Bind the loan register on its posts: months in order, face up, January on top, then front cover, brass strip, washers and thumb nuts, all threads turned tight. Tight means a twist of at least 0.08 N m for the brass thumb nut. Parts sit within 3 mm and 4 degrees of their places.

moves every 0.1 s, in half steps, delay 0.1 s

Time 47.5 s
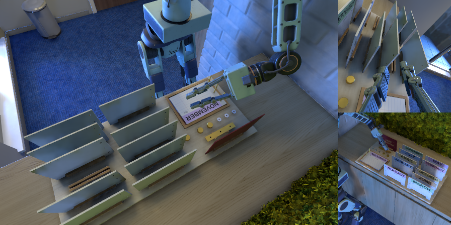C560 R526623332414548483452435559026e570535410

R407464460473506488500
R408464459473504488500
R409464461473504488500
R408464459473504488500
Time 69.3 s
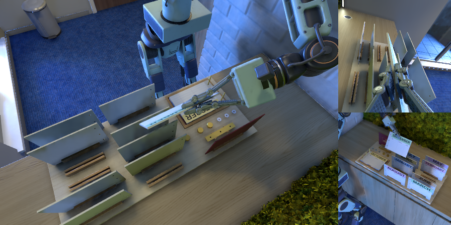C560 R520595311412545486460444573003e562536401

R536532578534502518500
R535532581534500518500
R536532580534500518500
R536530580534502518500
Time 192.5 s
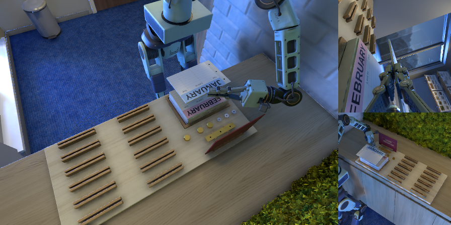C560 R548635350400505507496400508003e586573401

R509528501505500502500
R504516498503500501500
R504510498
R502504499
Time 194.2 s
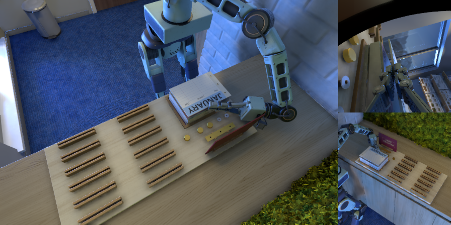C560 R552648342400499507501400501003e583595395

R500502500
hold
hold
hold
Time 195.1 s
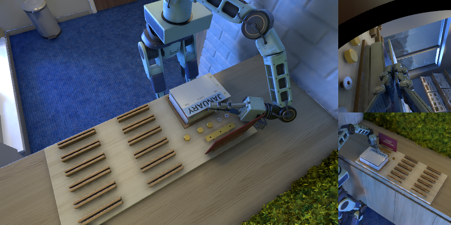C560 R551649342400499507501400503003e583596395

R501500502494500501510
R500500500496500500504
R500498500
hold
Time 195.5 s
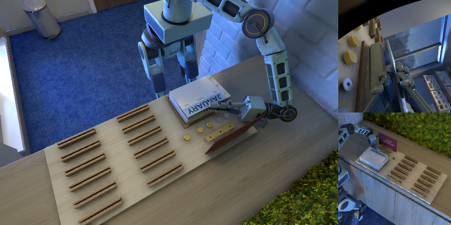C560 R552648342400500507500400509010e584595396

hold
R503498497501494497500
R508498494500490496500
R512498493499488494500
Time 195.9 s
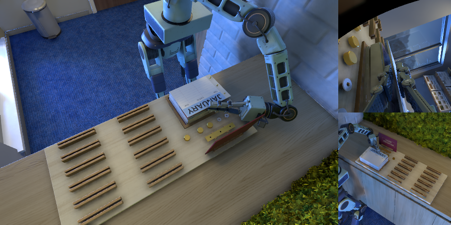C560 R552648342400501507500400509010e584594396

R513498490499486494500
R513488490495486493500
R509472492491490493500
R500446500482496488500
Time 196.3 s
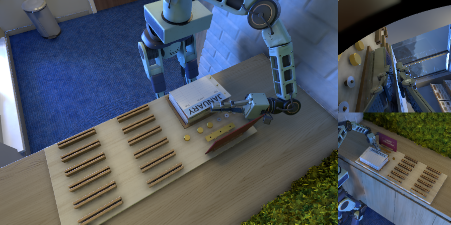C560 R554647340400506496494401510010e587588400

R487422510476500484500
R478408516471502482500
R479406518470504480500
R482406514467504479500e473382538
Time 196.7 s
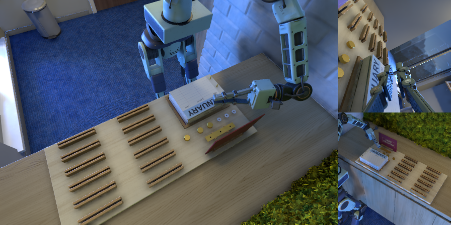C560 R552632342401515492483405526010e587566406

R487416510467504479516e467398536
R497432499470504480500
R508448488470504480500
R520466476468504481500
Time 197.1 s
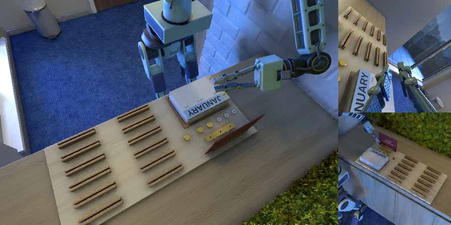C560 R549615344404528490471416546017e581544414

R529480470468504481500
R533488466468502481500
R533488464468502481500
R533486466468502481500
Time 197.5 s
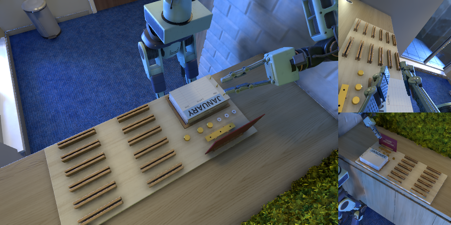C560 R555608338410540484460437566026e579539416

R533488466470502480500
R535492465470502480500
R534498464468502481500
R535514461468502481500
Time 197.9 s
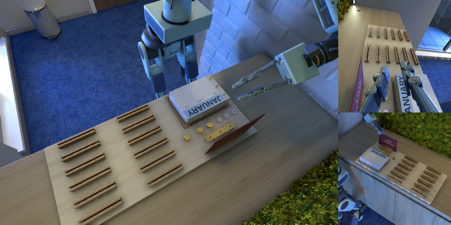C560 R561606331415548476454458578026e579539417

R539530459468502481500
R540550457471502482500
R539564459473500483500
R529556470481500486500
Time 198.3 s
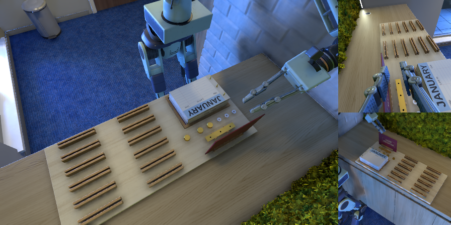C560 R571612321423553465452488587026e582544415

R518536481487500490500
R509520490
R504510494497498497500
hold
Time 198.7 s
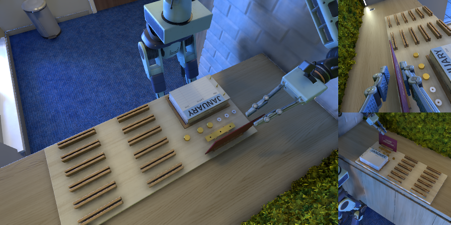C560 R576621317426554460452500588026e585549413

R500500500
hold
hold
R489508496
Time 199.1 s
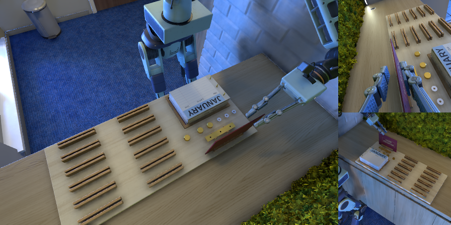C560 R576621316427555459452501587026e585549414

R481516491503500501500
R470524487
R470526485
R473522488
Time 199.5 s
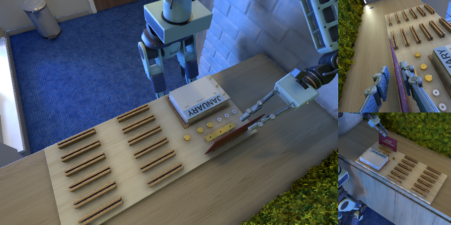C560 R571625314427555460452500588026e584550412

R481516491
R489508496
hold
hold
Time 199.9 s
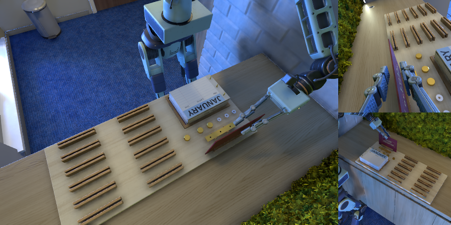C560 R568628312427555460452500588026e584551410

R502500499500500500474
hold
hold
hold
hold
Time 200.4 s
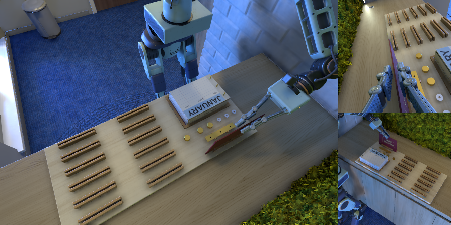C560 R568628312427555460452500588007e584551410

hold
hold
hold
R500496500
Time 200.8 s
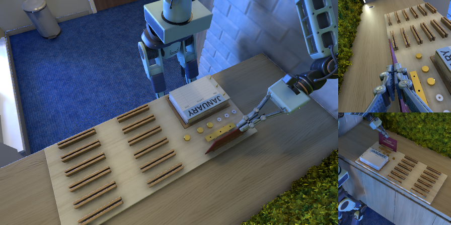C560 R568628312427555460452500588002e584551410

R500482500
R500464500
R500448500502500499500
R498438501505500502500
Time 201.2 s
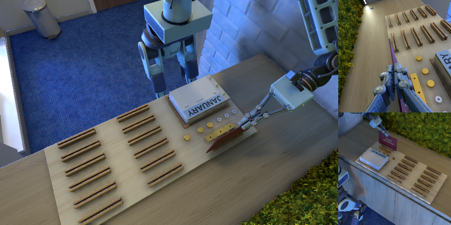C560 R568624312427555460451500587002e583549411

R497424503515500509500
R493422509526500515500
R488444518531500517500
R481474528532502519500
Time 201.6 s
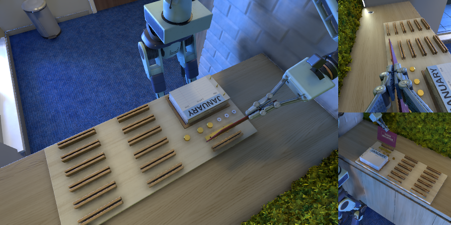C560 R567607314423555467452484586002e579544410

R478498535533502521500
R475514539533500521500
R472520540535500520500
R472520542534502518500
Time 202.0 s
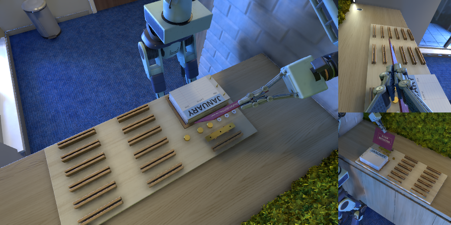C560 R562607322415549480456456578002e579546408

R472520542534502518500
R474518541534500518500
R474518541534500518500
R474518541534500518500
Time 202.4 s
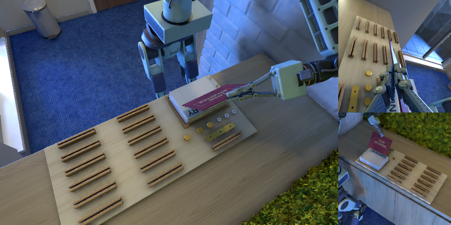C560 R556612331409540492464432564002e580549407

R474520541534500518500
R477518543534502518500
R476518541532502519500
R474520541534500518500e503514492
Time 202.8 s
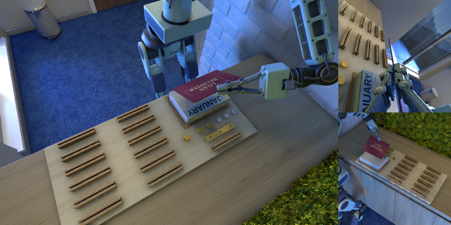C560 R550616340404527501476414544002e581552406

R476522541534500518500
R479528537534502518500
R495552528532502519500
R510576519531500517500
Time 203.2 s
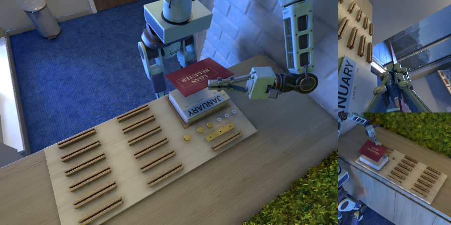C560 R545622348401513506489403521002e583557405

R524592509525500513500
R529592501519500509500
R523568499513500505500
R514542498508500503500
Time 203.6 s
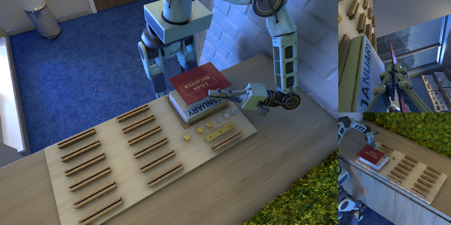C560 R550639350400502508498400505002e586578400

R508522499
R504512498503500501500
R502506499
hold
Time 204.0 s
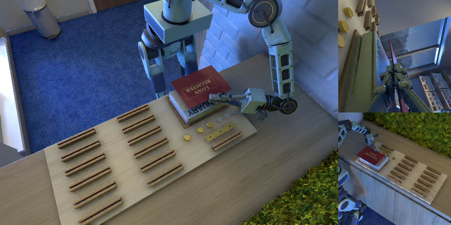C560 R552645350400500508500400501002e586587399

hold
hold
R499498487498498505500
R495498474494498511500
R493498468493500514500e496556495
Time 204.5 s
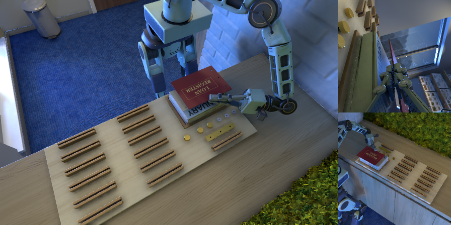C560 R552645349400499507501400502002e586588399

R495498474495500513500e499556503
R500500485e502538506
R499502494e503518503
R499504498
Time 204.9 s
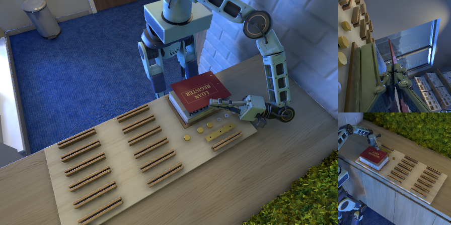C560 R551645343401491508509401506002e585599398

R500506500
R500506500
R500506500
hold
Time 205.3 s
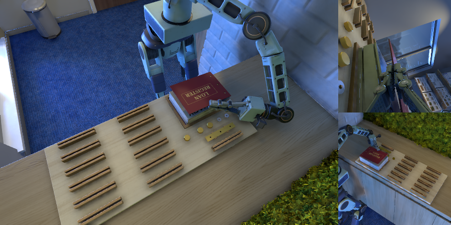C560 R551646343401491507509401506002e585600398

hold
R500500500
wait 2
R500500500499500498500
R500502500498500494500
R500502500499500492500
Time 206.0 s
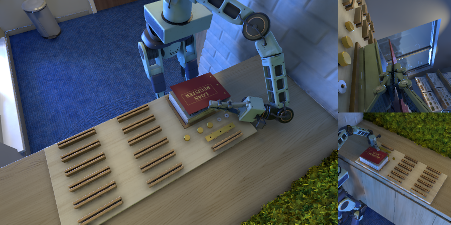C560 R551647343401491507509401506002e585600398

R500502500498500490500
R498504501496500491500
R500502500497500493510
R500500500500500496503
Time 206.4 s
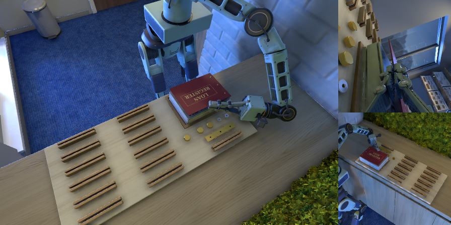C560 R551647343400499507502400508002e586596398

R500498500
R500500500500500500500
R499500498
R496500485500500496500
